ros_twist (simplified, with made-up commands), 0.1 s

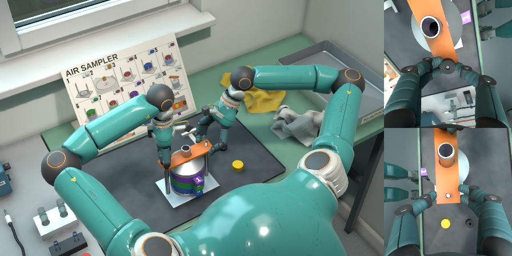R 426 -124 156, 0 50 -86, 100 -1 0, 40, tips 0 -29 145, 12 27 146, -12 29 146. L 426 17 173, 0 -1 -100, -92 38 -1, 23, tips 0 21 146, 12 -18 146, -12 -19 146. Base. Camera -433 431 1222, 62 -36 -70, -52 -85 -1

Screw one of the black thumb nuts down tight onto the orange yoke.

right_twist: {linear: {x: 0.000, y: 0.000, z: 0.000}, angular: {x: 0.00, y: 0.00, z: 0.00}}
right_gripper: {position: 0.026}
right_thumb: {thumb_x: 0.000, thumb_y: 0.000, thumb_z: 0.000}
right_index: {index_x: 0.000, index_y: 0.000, index_z: 0.000}
right_middle: {middle_x: 0.000, middle_y: 0.000, middle_z: 0.000}
left_twist: {linear: {x: 0.000, y: 0.000, z: 0.000}, angular: {x: -0.01, y: 0.03, z: -2.21}}
left_gripper: {position: 0.008}
left_thumb: {thumb_x: 0.000, thumb_y: 0.011, thumb_z: 0.006}
left_index: {index_x: 0.000, index_y: -0.012, index_z: 0.003}
left_middle: {middle_x: 0.000, middle_y: 0.000, middle_z: 0.000}
cmd_vel: {linear: {x: 0.000, y: 0.000}, angular: {z: 0.00}}
